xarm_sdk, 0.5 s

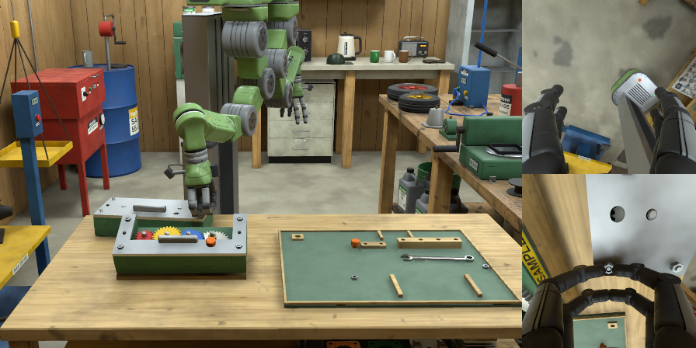R 83 -554 931, 11 2 -99, -21 98 0, 8, tips 18 -11 130, 18 12 130, -18 6 127, -18 -7 127. L 70 468 978, 0 0 -100, 66 -76 0, 126, tips 18 74 147, 18 -74 147, -18 -74 147, -18 74 147. Base. Camera 633 -1850 1498, -28 91 -31, 96 29 0
right.set_servo_cartesian([83.1, -554.1, 931.4, -180.0, 6.6, -168.2])
right.set_gripper_position(51)
right.move_thumb(18.3, -11.5, 129.9)
right.move_index(18.4, 12.1, 130.1)
right.move_middle(-18.4, 6.0, 127.0)
right.move_ring(-18.4, -6.6, 127.0)
left.set_servo_cartesian([69.7, 467.8, 978.1, -179.9, 0.1, 40.9])
left.set_gripper_position(850)
left.move_thumb(18.4, 74.0, 146.6)
left.move_index(18.4, -74.1, 146.5)
left.move_middle(-18.4, -74.1, 146.5)
left.move_ring(-18.4, 74.1, 146.5)
base.move(0.0, 0.0, 0.0)

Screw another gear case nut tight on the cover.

right.set_servo_cartesian([75.9, -572.7, 930.2, -180.1, 7.0, -234.7])
right.set_gripper_position(0)
right.move_thumb(18.3, -10.5, 128.9)
right.move_index(18.4, 8.1, 128.2)
right.move_middle(-18.4, 9.5, 128.9)
right.move_ring(-18.4, -8.6, 128.6)
left.set_servo_cartesian([69.4, 467.6, 978.3, -179.8, 0.1, 40.9])
base.move(0.1, 0.0, 0.0)
